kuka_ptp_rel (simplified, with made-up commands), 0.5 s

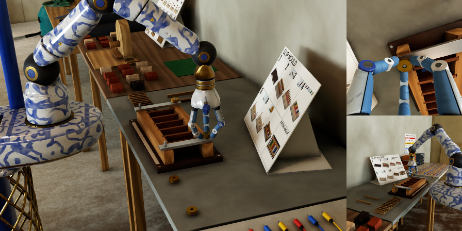R joints 32 43 17 89 -15 51 -150, 541 -185 948, -1 0 -100, -77 64 1, 25, tips 0 -20 145, 18 10 145, -18 10 145. Torso joints 594. Base. Camera 257 -1726 1638, 11 92 -37, 99 -15 -7

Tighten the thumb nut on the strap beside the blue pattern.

PTP_REL {A1 -6.76, A2 -1.04, A3 -9.91, A4 0.11, A5 8.59, A6 -0.97, A7 37.32}
GRIP(6.9)
SET_thumb({thumb_x 0.0, thumb_y 16.1, thumb_z -10.1})
SET_index({index_x -21.1, index_y -11.5, index_z -16.2})
SET_middle({middle_x 20.1, middle_y -11.4, middle_z -14.9})
